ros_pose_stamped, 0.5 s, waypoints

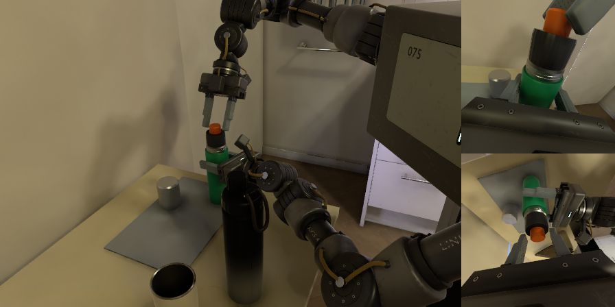R 458 -310 232, 29 39 -87, -80 60 0, 46. L 470 -317 127, 60 -79 -13, -80 -61 0, 60. Base. Camera 541 475 580, -13 -87 -48, -98 17 -4
right_pose: {position: {x: 0.4585, y: -0.3095, z: 0.2322}, orientation: {x: -0.435, y: 0.864, z: 0.112, w: 0.226}}
right_gripper: {position: 0.0459}
left_pose: {position: {x: 0.4703, y: -0.3174, z: 0.1274}, orientation: {x: 0.674, y: -0.336, z: 0.590, w: 0.291}}
left_gripper: {position: 0.0596}
base: {forward: 0.0000, left: 0.0000, turn_left: 0.000}

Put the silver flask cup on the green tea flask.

right_pose: {position: {x: 0.4693, y: -0.3101, z: 0.2581}, orientation: {x: -0.490, y: 0.839, z: 0.092, w: 0.218}}
right_gripper: {position: 0.0499}
left_pose: {position: {x: 0.4702, y: -0.3173, z: 0.1272}, orientation: {x: 0.674, y: -0.336, z: 0.591, w: 0.290}}
left_gripper: {position: 0.0496}
